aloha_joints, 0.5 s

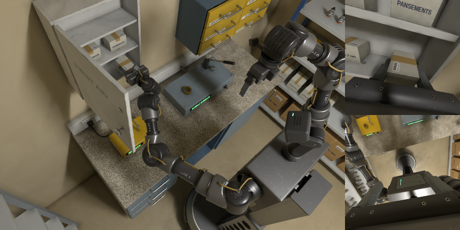R joints 164 -2 -121 62 35 111 -89, 317 21 767, 0 0 -100, 0 -100 0, 110. L joints 75 21 -46 70 -19 -51 -117, 868 216 490, 98 -1 -21, -1 -100 0, 59. Torso joints 885. Camera 144 634 1445, 33 -38 -87, -65 -76 9
[1.307, 0.360, -0.800, 1.228, -0.338, -0.892, -2.033, 0.54, 2.869, -0.038, -2.118, 1.086, 0.616, 1.944, -1.549, 1.00, 0.885]

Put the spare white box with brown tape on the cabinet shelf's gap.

[1.378, 0.272, -0.870, 0.925, -0.244, -0.702, -2.096, 0.50, 2.870, -0.038, -2.116, 1.086, 0.614, 1.944, -1.549, 1.00, 0.885]
